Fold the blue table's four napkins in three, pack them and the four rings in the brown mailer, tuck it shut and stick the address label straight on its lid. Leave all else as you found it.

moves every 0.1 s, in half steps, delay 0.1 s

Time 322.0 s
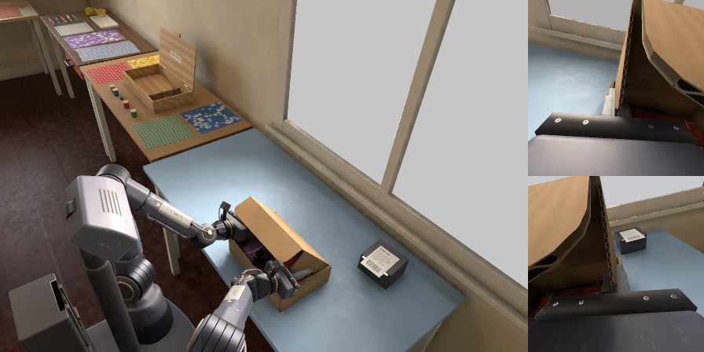C539 R542740430583522551551509414003e484678340 L504740484575522562565491425003e400678453

R499510493508502492500 L496508500505498489500
R500506494507504494500 L496506500503498493500
R500504496 L496504500502498494500
R502502496503502499500
R502500496502502501500
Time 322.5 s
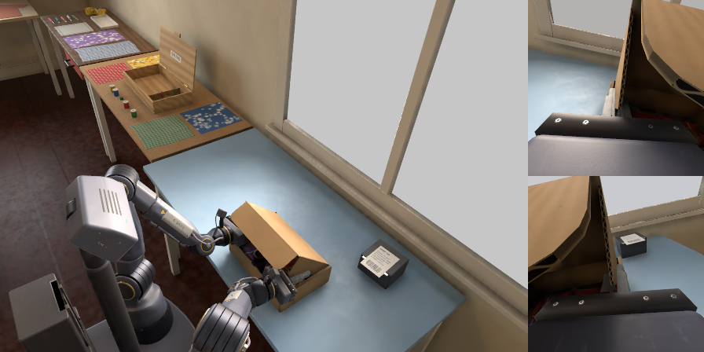C539 R542742430584514552551510415003e486678344 L503742483576514563564490424003e405678453

hold
L497498503498498499517
hold
hold
L496500505
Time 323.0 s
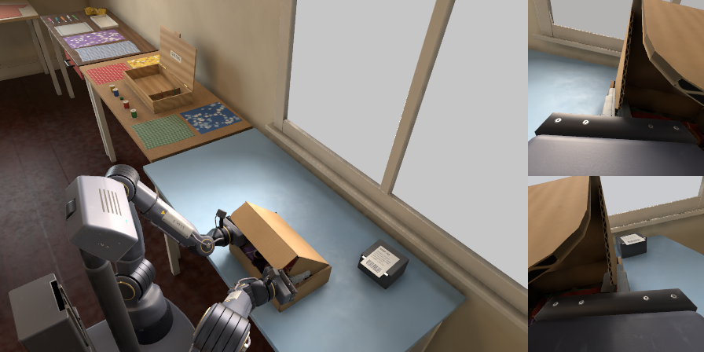C539 R542742429584514552551510415003e486678344 L503742484576514563565490424006e404678453

R499500497 L497498503
hold
L496498498
L490498492
L480496485
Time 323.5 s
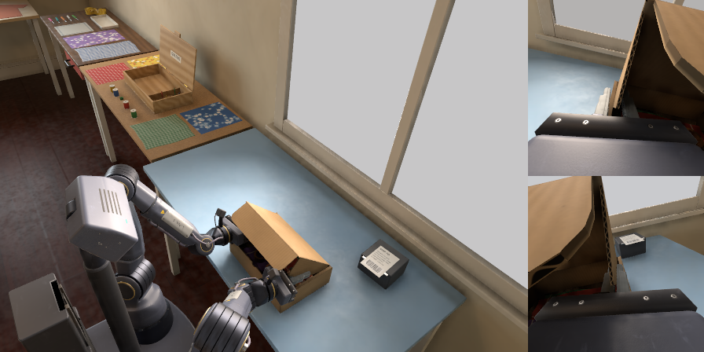C539 R542742429585514552551510414002e486678344 L502742484576514564565489425020e404678453

L468492478
L458490471
L448490463
L440488457
L436486460
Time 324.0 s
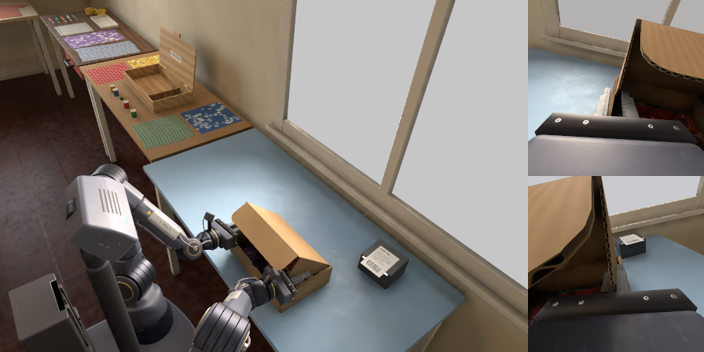C539 R542742429585514552551510414002e486678344 L492740477576514564565489425020e394679454

L444486472
L451484499500502504500
L448480530502506510500
L444478555502508516500e355580524
L443478563500512520500
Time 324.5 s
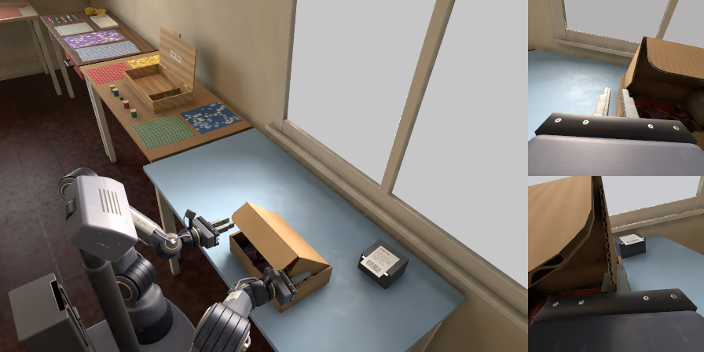C539 R542742429585514552551510414002e486678344 L478736477577517562563493423020e371687459

L457476551498512521500
L476470531497510523500
L499462513492506525500
L513456510487502527500
L521450513481502529500
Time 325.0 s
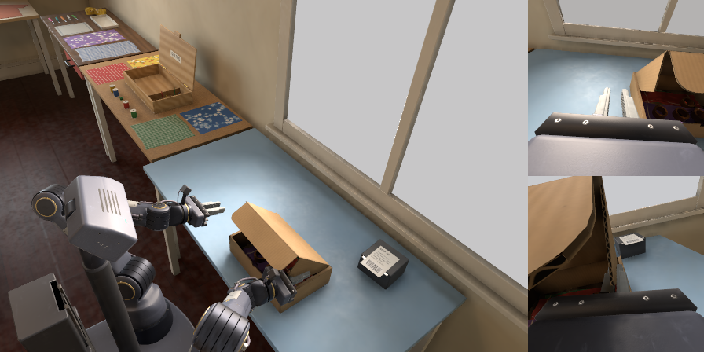C539 R542742429585514551550510414002e486678344 L472727487576537554558501418020e350700457

L524450515478500532500
L524450515477500534500
L527452513478498532500
L526456515478498527500
L524462515480498526500
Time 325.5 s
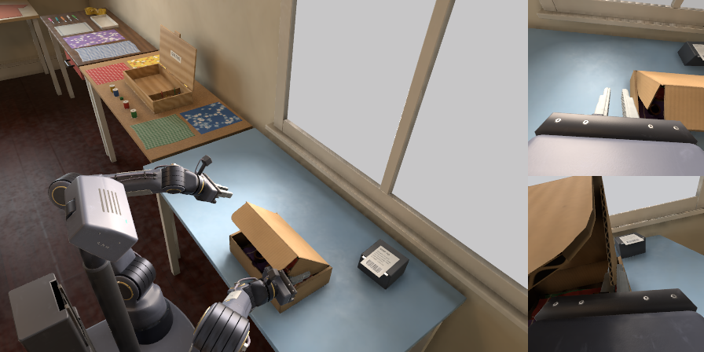C539 R542742429585514551550510414002e486678344 L478716491563564545558501419020e362692460

L521470513484498523500
L518480508488500519500
L521486502490500513500
L523488497491500511500
L527488492491500511500
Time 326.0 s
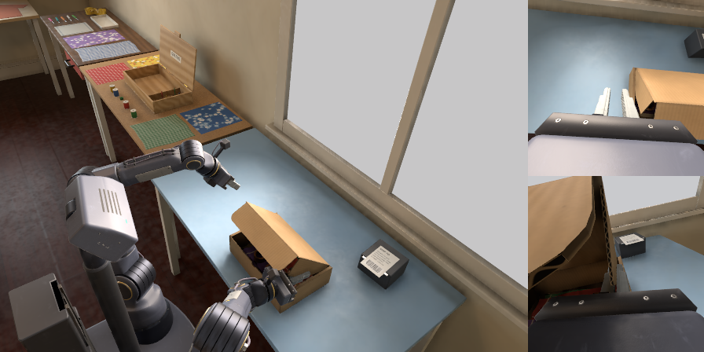C539 R542742429585514551550510414002e486678344 L484710493550579536558500419020e379683457

L529488488494500510500
L532488485494500508500
L532490481495500507500
L532492481495500507500
L530492480498500506500
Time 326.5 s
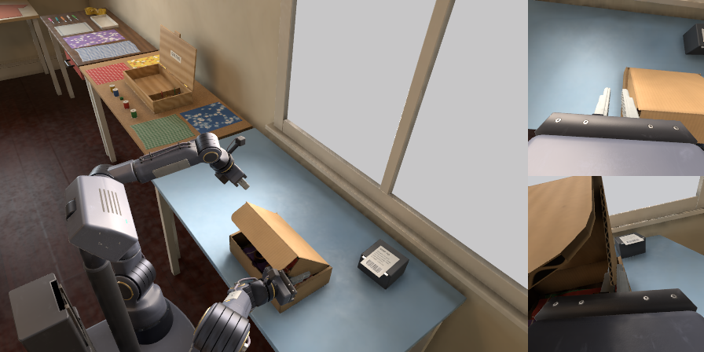C539 R542742429585514551550510414002e486678344 L492708490543585531558500419020e392679454

L527492483498500504500
L525494482497500503500
L519494486497500503500
L515494489
hold
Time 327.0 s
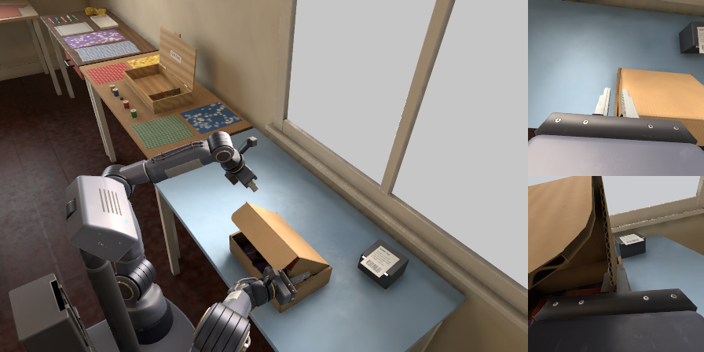C539 R542742429585514551551510414002e486678344 L498706486540587528558500419020e402678452

L502498496
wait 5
L499498497
hold
hold
hold
L505500493499500502540
L513500490499500502540
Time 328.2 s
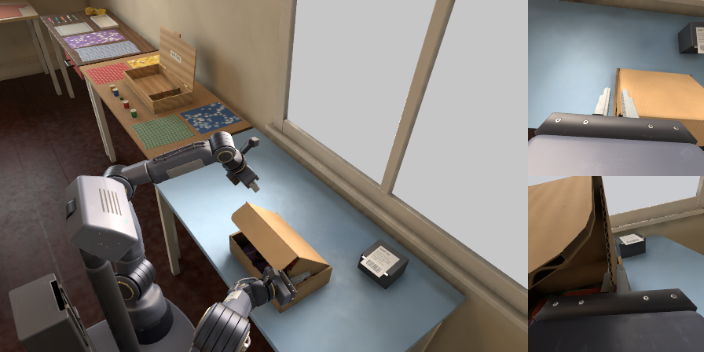C539 R542742429585514551551510414002e486678344 L499706486540587528558500419020e403677452

L519500486498500504540
L520500484498500504540
L524502480497500503540
L526502479497500503540
L529502477498500504533
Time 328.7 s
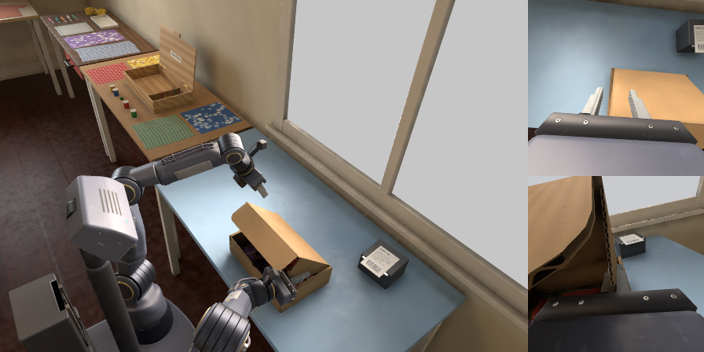C539 R542742429585514551551510414002e486678344 L505707482537589526558500419054e409677450

L530502476498500504500e538500481
L531504474497500503500
L531504472497500503500
L531504472497500503500
L531506472498500506500
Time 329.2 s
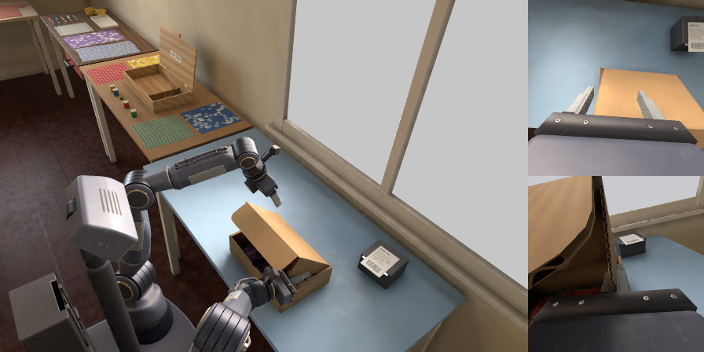C539 R542742429585514551551510414002e486678344 L513708476534591524558500419080e419678447

L531508472498500506500
L531512467497500503500
L533518462497500503500
L537526457496500505500
L537536457
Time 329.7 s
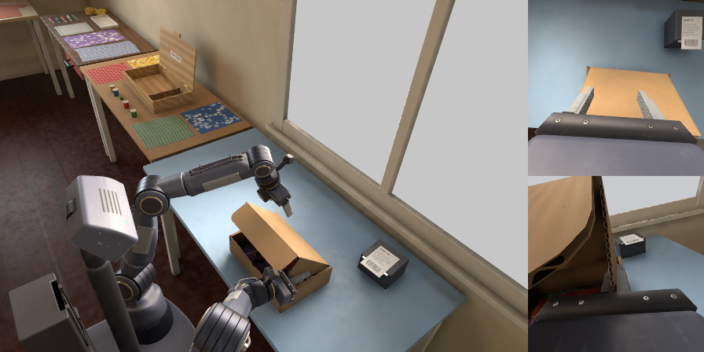C539 R542742429585514551551510414002e486678344 L522711467530593522558500419080e429680444

L531542461498500504500
L518542468
L503540477497500501500
L489530485
L485520489
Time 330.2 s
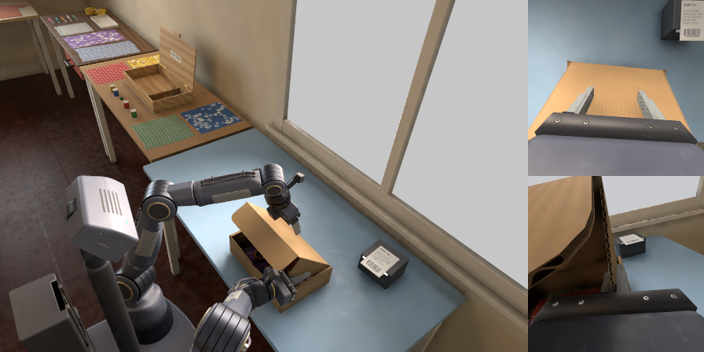C539 R542742429585514552551510414002e486678344 L527722459528594520559500419080e435681441

L487512490
L492506494
hold
L498500499
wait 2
R501500498502500501517
L496500498
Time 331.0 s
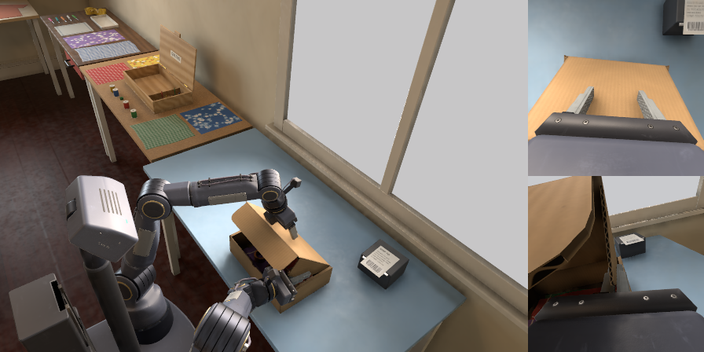C539 R542742429585514551551510414002e486678344 L525725458528594520559500419080e432680441

R502498496
R502498494 L496500498
R502498496500500500500 L496500498
R497498497 L496502498
R486496492
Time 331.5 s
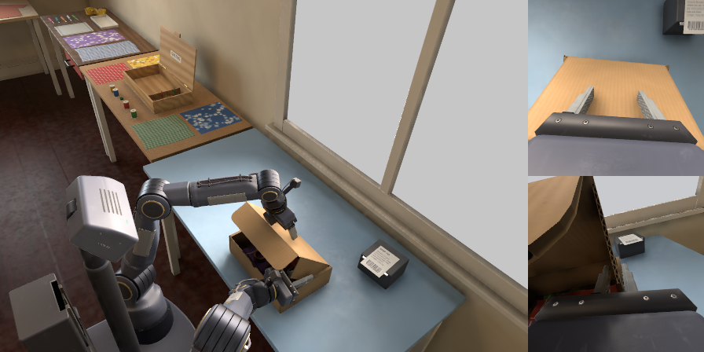C539 R543742428585514551550510414019e485678343 L525725458528594520558500419080e431680441

R474494485 L496500498
R464492478
R458490471
R452490465
R445490460
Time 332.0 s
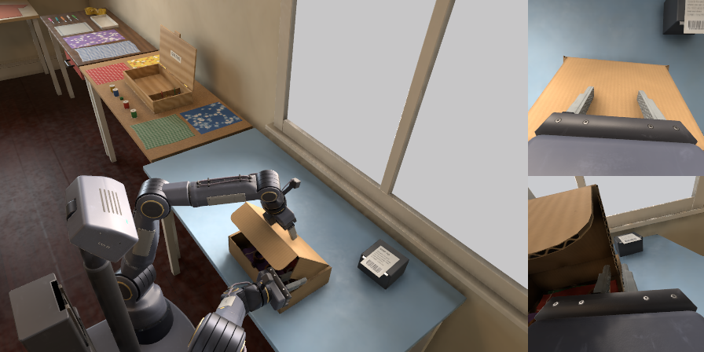C539 R537741424585514552551510414019e483678337 L525725458528594520558500419080e431680441

R444488457
R451486458497500501500
R473488450491504505500
R498490443482506512500 L498500499
R510490439475506518500
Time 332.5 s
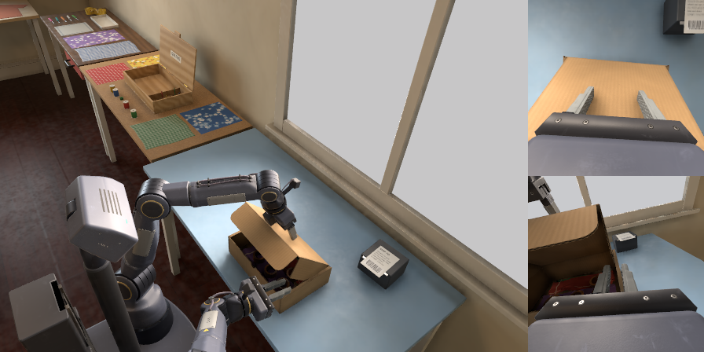C539 R525738411585518550549508413019e477684315 L525725458528594520558500419080e431680441

R510488441472504521500
R495484450475498524500e477552415 L496502498499500502500
R480476459478492526500
R471470466483484525500 L494504498499500502500
R464470472485480526500 L494504498498500504500
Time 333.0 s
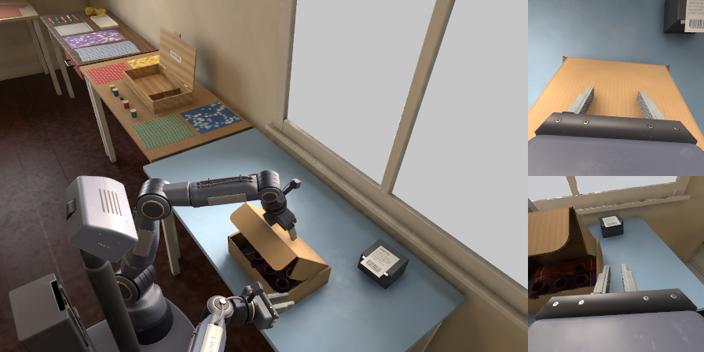C539 R526734399579541544549500413019e472694297 L525725457527594519559500419080e431680441

R463476485487480521500 L493506497496500505500
R461482499489480515500 L491508496496500505500
R454488522494480508500 L491510496495500507500
R445490544498478504500 L491510496495500507500
R440490561500478500500 L491512496495500507500
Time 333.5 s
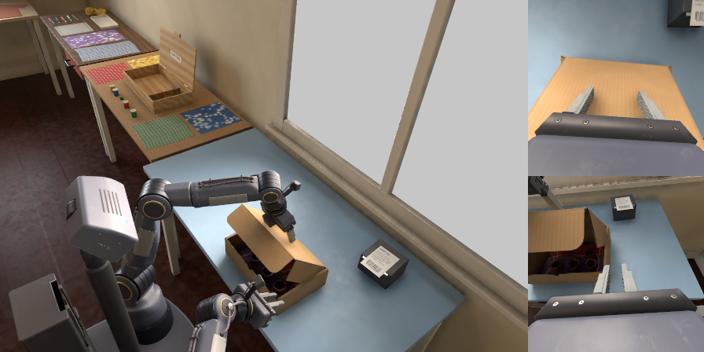C539 R515728398562558553565501424019e474701290 L523728456522596516559500419080e433681441

R439492568501480498500 L491510496495500507500
R443496569501482498500e522464546 L491512496495500507500
R447498569501484498500 L491512496495500507500
R452498573501484498500 L492512494495500507500
R453500576501486498500 L493510495495500507500
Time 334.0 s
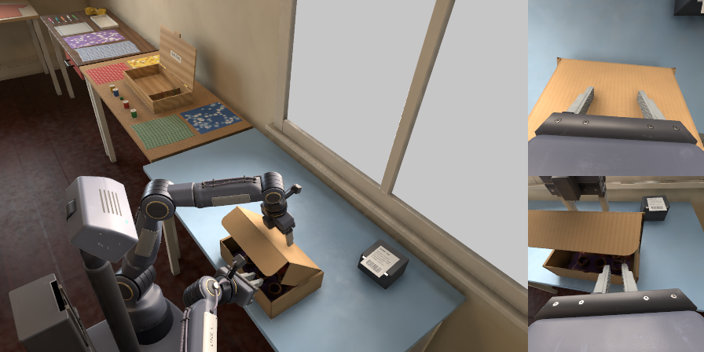C539 R502727413554557562576500435019e478694299 L522731455517598512559500419080e434681442

R456502579502488501500 L494508498
R459502576502490501500 L494506498498500504500
R468500567503492499500 L494504498
R475502555501494498500 L496504498497500501500
R489504537501496498500 L496502498497500501500
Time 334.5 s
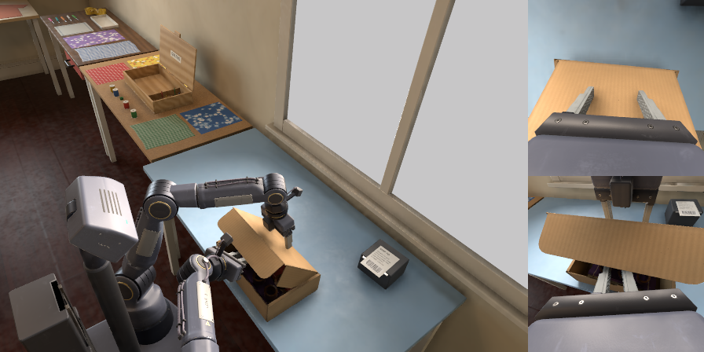C539 R492728432548557567582500442019e479684317 L521733455513599510559500419080e435682442

R502508520
R509512510
R508514508
R505510504
hold
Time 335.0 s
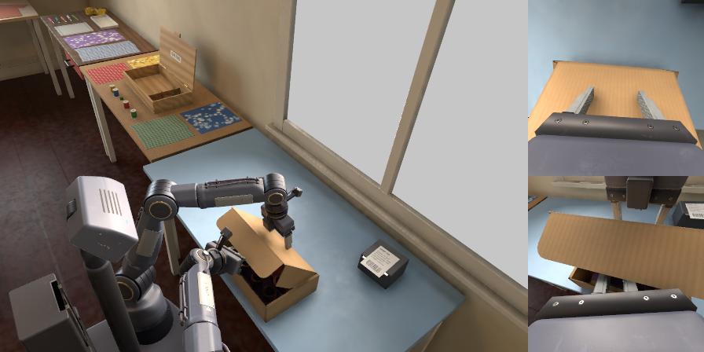C539 R492730438547556568583500444019e479681323 L521733454513599509559500419080e435682442

hold
hold
R494496493
R492492488
R488490482
R484490480
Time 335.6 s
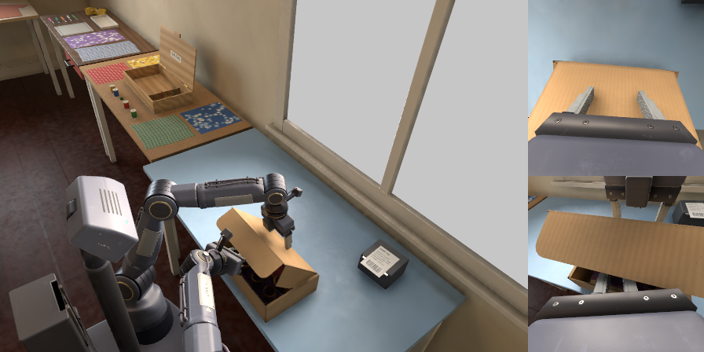C539 R491730437547556568583500444019e479682321 L521733454513599509559500419080e435682442

R483490478
R480486474
R476482468
R473478467
R473472467
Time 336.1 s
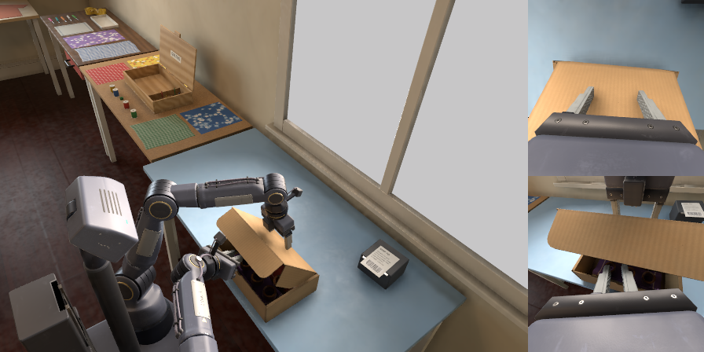C539 R487727431547556568583500444019e479684316 L521733454513599509559500419080e435682442

R476466475
R483454484
R488448497500500500500
R496454509
R503464519
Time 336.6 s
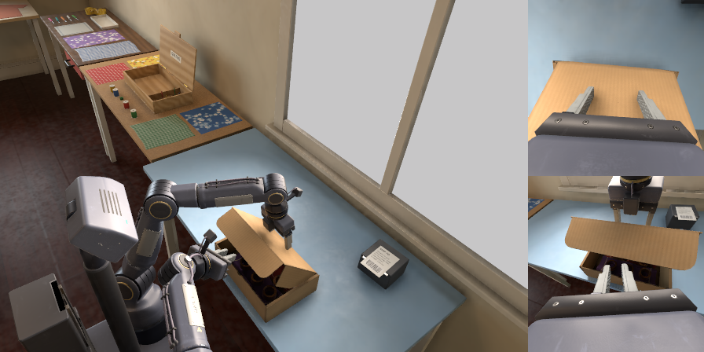C539 R483718426547556568583500444019e480686312 L521733454513599509559500419080e436682442

R514476534
R523484544
R523492538
R515498521
R506504507
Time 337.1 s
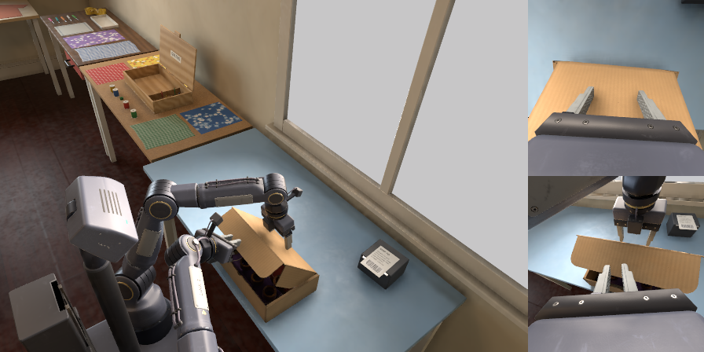C539 R487712434547556568583500444019e480683319 L521733455513599509559500419080e436682442

R503510503
R501512503
R499510502
R500512500
R502516501
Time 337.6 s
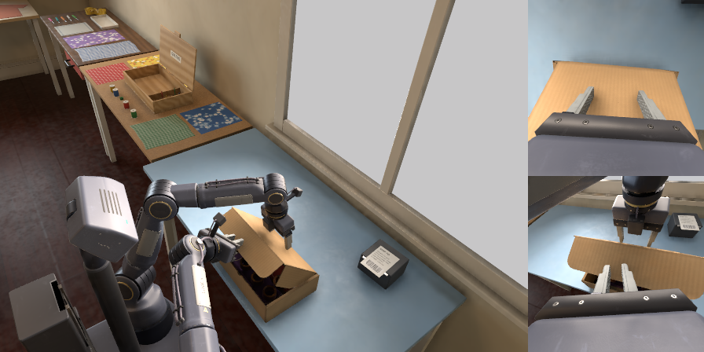C539 R488714436547556569583500444019e479683320 L521733454513599509559500419080e435682442

R505516504
R505516504
R505514504
R505514504
R507514505
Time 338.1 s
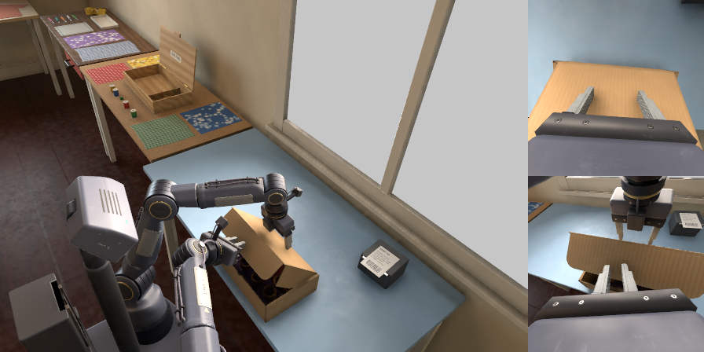C539 R489718437547556569583500444019e479682320 L521733454513599509559500419080e436682442

R508512506
R508512506
R508510506
R507508505
R507508505
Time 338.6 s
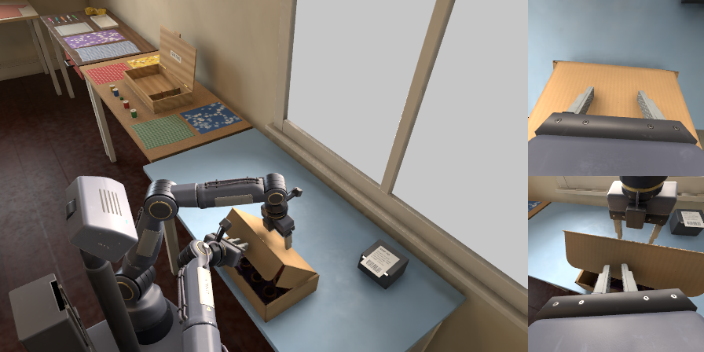C539 R492722438547556569583500444019e479682322 L521733454513599509559500419080e436682442

R505506504
R505504504
hold
hold
hold
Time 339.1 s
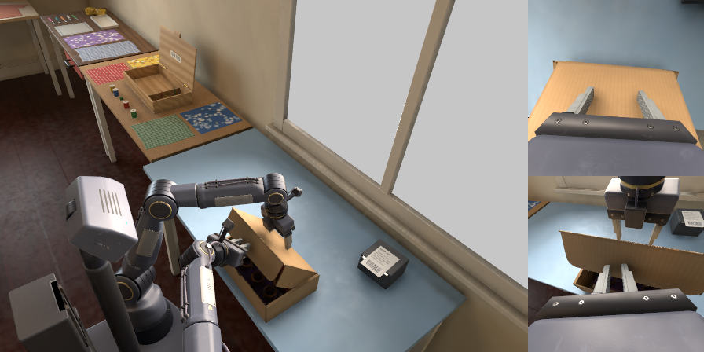C539 R493722439547556569583500444019e479682322 L521733454513599509559500419080e436682442

R501502503
R503502503 L500498500
R506502507 L502496501
R510502508 L503496503
R511502509 L503496503
R513502510 L505496504
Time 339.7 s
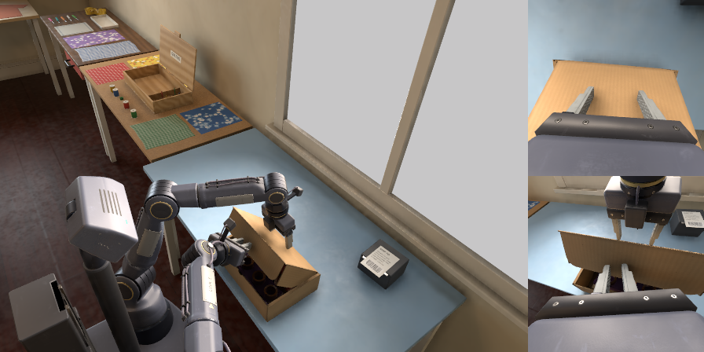C539 R494723440547556569583500444019e479681323 L521732455513599509559500419080e436682442

R513500510 L505494504
R515500511 L507494505
R514500512 L508494506
R514500512 L508494506
R516500513 L506492507
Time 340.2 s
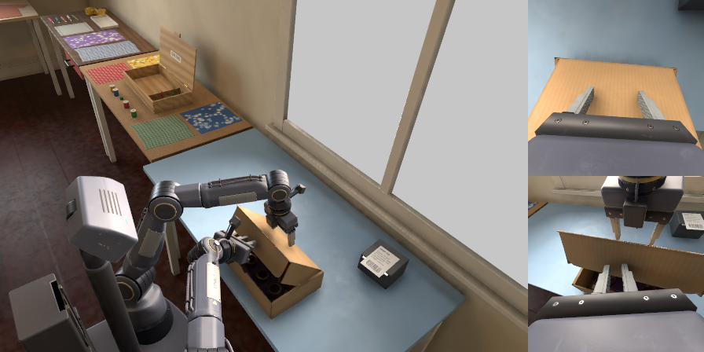C539 R498723443547556569583500444019e479680326 L524731456513599509559500419080e439684442

R517500511 L506492507
R515500511 L508494506
R515500511 L508494506
R513502510 L507492505
R513502510 L505494504
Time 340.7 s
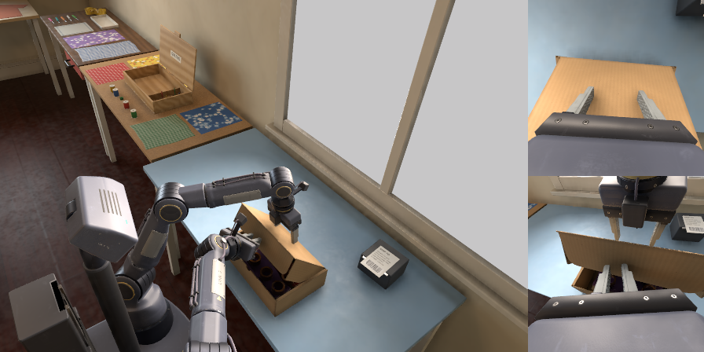C539 R501723445547556569583500444019e480680328 L526730458513599509559500419080e442685443

R510502508 L505494504
R508500508 L505496504
R504500506 L501496503
R503500503 L500496500
R501500503 L498498499
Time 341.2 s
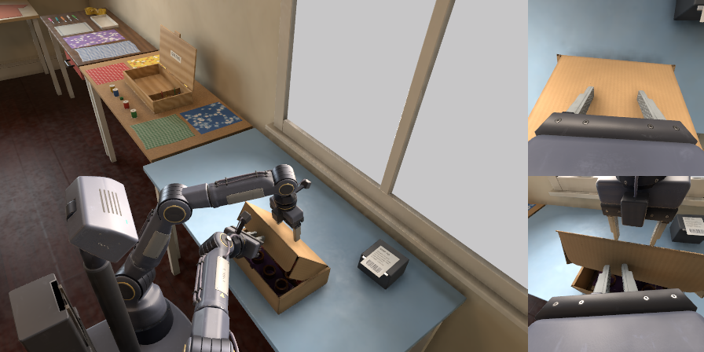C539 R504723447547556569583500444019e480679330 L527728459513599509559500419080e444686443

hold
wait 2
R496502498 L496502498
R493504497 L495504496
R491506496 L495504496
R493508497 L495504496
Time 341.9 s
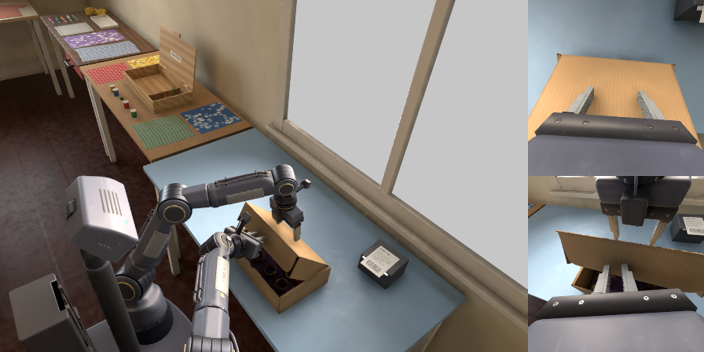C539 R504723447547556568583500444019e480680329 L527729459513599509559500419080e444686443

R493508497 L493504497
R493510497 L493504497
R493510497 L494506498
R493510497 L494506498
R494510498 L494504498
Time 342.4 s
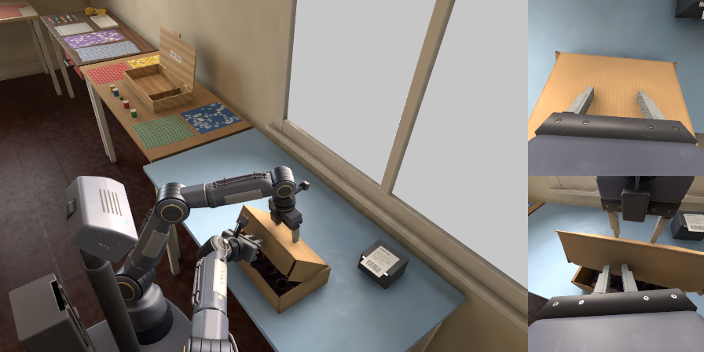C539 R502726446547556568583500444019e480680329 L526730458513599509559500419080e442685443

R494510498 L493504495
R493510497 L495506496
R493512497 L494506498
R494510498 L494506498
R494510498 L493504495
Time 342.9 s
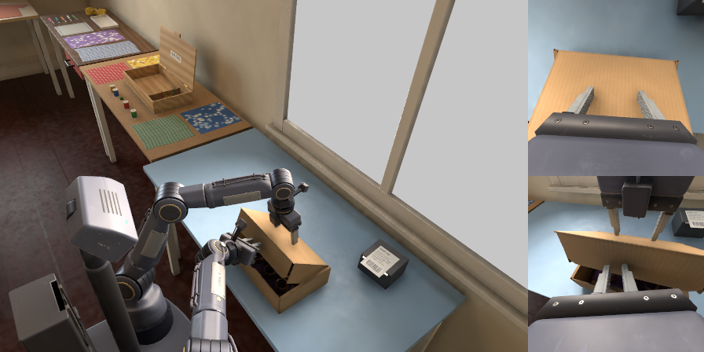C539 R501729445547556568583500444019e480680329 L526731458513599509559500419080e441685443

R494510498 L493504495
R494510498 L494506498
R494510498 L494506498
R494512498 L494506498
R494510498 L494506498
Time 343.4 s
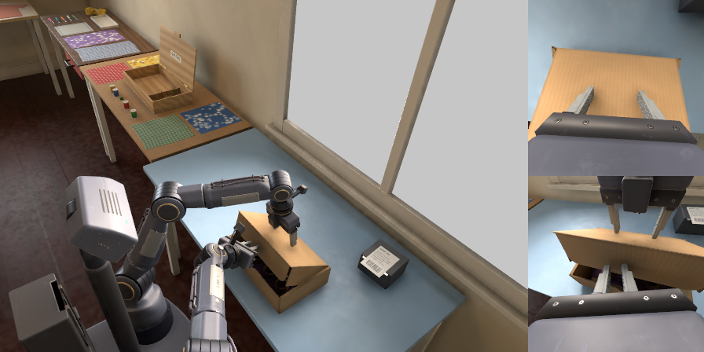C539 R500732444547556568583500444019e480680329 L525733457513599509559500419080e440684442

R494510498 L494506498
R496510498 L494506498
R496508498
hold
hold
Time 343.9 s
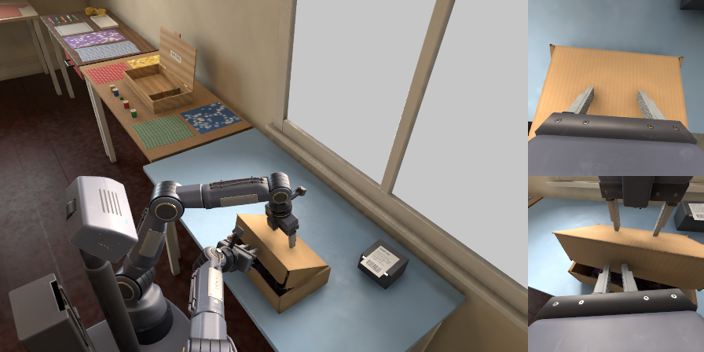C539 R499734443547556568583500444019e480680329 L524734457513599509559500419080e439684442

hold
R497502501 L498502499
R498506499 L496504498
R496510498 L494506498
R496510498 L494506498499500502500
R496512498 L494506498
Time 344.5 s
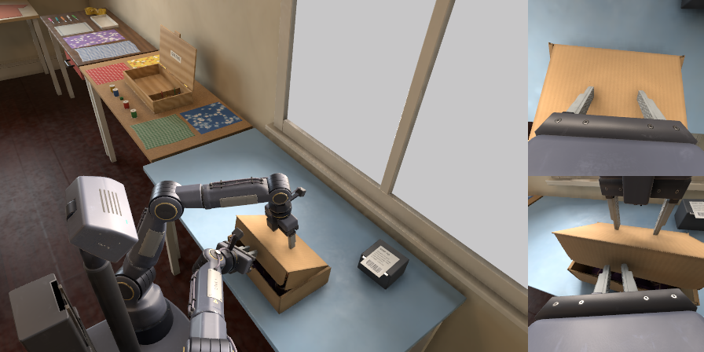C539 R498736443547556568583500444019e480680329 L524735456513599509559500419080e439683442

R496510498 L494506498
R496510498 L494506498499502502500
R496510498 L494506498
R496512498 L495508496499500502500
R496512498 L495508496499500502500
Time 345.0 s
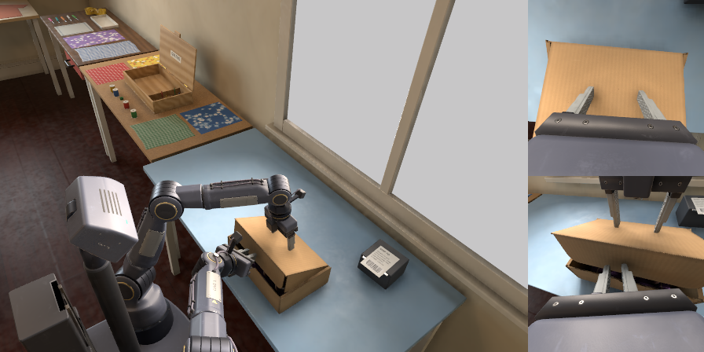C539 R498739443547556569583500444019e480680329 L523736456512599508558500419080e439683443

R498510499 L494508498498500504500
R498510499 L494508498
R498510499 L494508498
R498510499 L496508498499500502500
R498510499 L496508498
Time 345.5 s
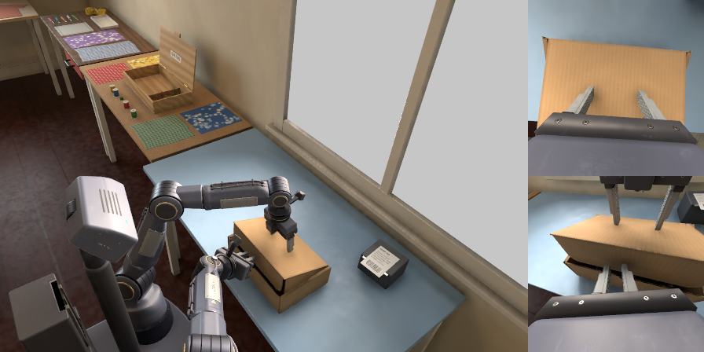C539 R497742442547556568583500444019e480679330 L522738456510599507559500419080e439683443

R498510499 L496508498498500504500
R497508501 L495508496
hold
hold
hold
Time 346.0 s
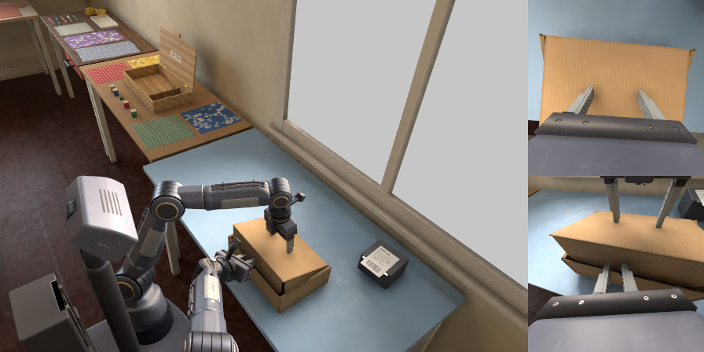C539 R497744442547556568582500443019e480679332 L522739455509599507559500419080e439684443

hold
R498496499
R496496498 L496502498
R495496496
R494496493 L496504498
R492498492 L494508498
R492498492 L494510498499502502500
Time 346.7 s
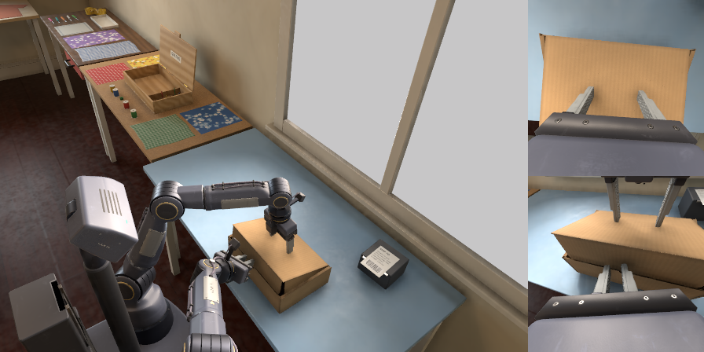C539 R496744441547556568583500444019e480679331 L522739455509599507559500419080e439684443

R490498492 L494510498
R490496492 L494510498499500502500
R490498492 L494512498499500502500
R490498492 L496512498
R490500492 L496512498
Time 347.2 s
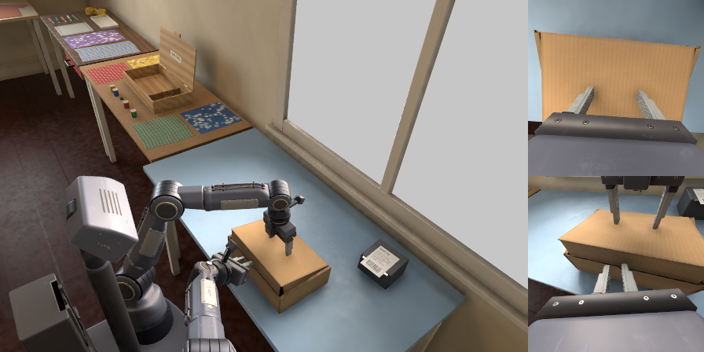C539 R494744439547556568583500444019e480680329 L521742455508600506558500419080e439684443

R492498492 L496512498499500502500
R494500493 L498512499
R495498496 L498512499
R495498496 L498512499
R495498496 L498510499500500500500
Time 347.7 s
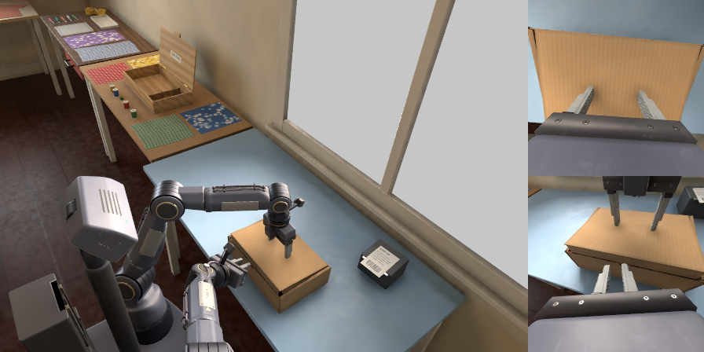C539 R493744437547556569583500444019e480680327 L521745455507600505558500419080e439684443

L498510499
L498510499
L498510499
L498506499499500502500
L500506500
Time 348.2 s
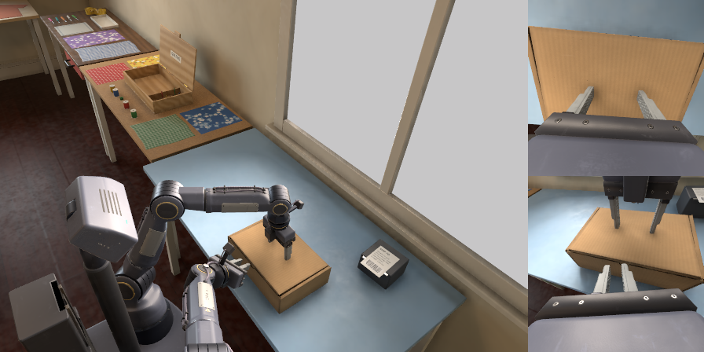C539 R493744437547556568583500444019e479680327 L521747455507600505558500419080e439684443

L500506500
L500508500
L498506499500500500500
L498506499
hold
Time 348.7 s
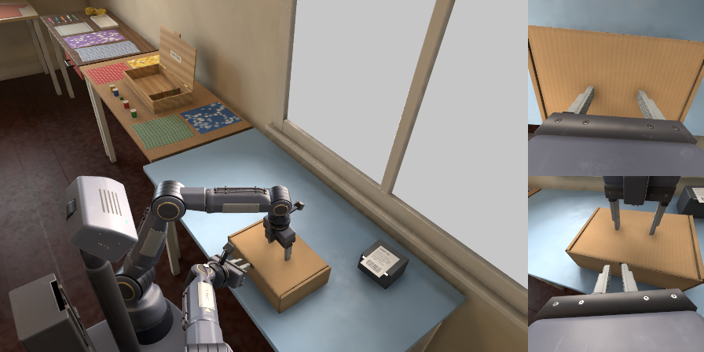C539 R493744437547556568583500444019e479680327 L521748455506600504558500419080e440684444

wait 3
L500504500
hold
L500504500
L498506499
hold
L500508500
hold
L498498499
hold
